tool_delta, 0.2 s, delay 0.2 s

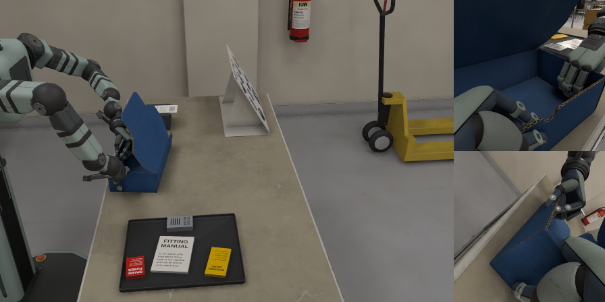R -381 955 1399, 1 99 13, 4 -13 99, 6, tips 13 34 103, 17 52 105, 4 52 105, -10 52 102. L -409 917 1546, -27 67 -69, -95 -4 32, 0, tips 12 -33 104, 18 -44 105, 2 -42 105, -12 -39 102. Base. Camera 975, -1 50 86, 100 1 0

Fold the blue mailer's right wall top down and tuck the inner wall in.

R503493519505502501494t500505498i500498499m500499499r500499500 L501500501499501500501t500463475i498520489m502511494r503507496 B500500500
